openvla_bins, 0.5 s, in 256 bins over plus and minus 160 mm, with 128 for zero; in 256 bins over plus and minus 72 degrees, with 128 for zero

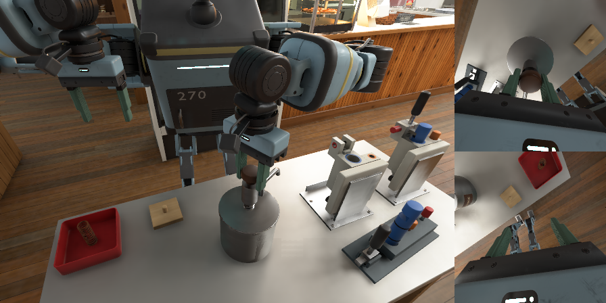R -265 -80 520, 1 80 60, -100 1 1, 81. L 48 53 472, 0 80 59, -71 -42 56, 40. Base. Camera 538, 0 -80 -60

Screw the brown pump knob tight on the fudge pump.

128 128 128 128 128 128 187 129 128 128 128 119 121 127 128 128 128
